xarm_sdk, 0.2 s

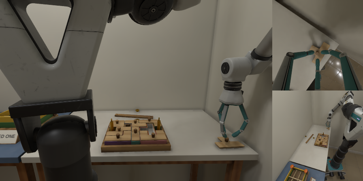R 84 -623 51, -2 -6 -100, -97 25 0, 30, tips 0 -21 200, 18 11 200, -19 11 199. Base. Camera -301 -80 382, 93 -29 -24, -30 -95 -1
arm.set_servo_cartesian([83.9, -622.7, 51.0, 179.7, -3.4, -104.5])
arm.set_gripper_position(145)
arm.move_thumb(0.0, -21.3, 199.7)
arm.move_index(18.3, 10.8, 199.7)
arm.move_middle(-18.6, 10.7, 199.4)
base.move(0.0, 0.0, 0.0)

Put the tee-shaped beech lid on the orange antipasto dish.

arm.set_servo_cartesian([84.2, -622.9, 46.4, 179.7, -3.4, -104.5])
arm.set_gripper_position(140)
arm.move_thumb(0.0, -19.9, 199.7)
arm.move_index(17.4, 9.9, 199.7)
arm.move_middle(-18.1, 11.0, 199.5)
base.move(0.0, -0.1, 0.0)
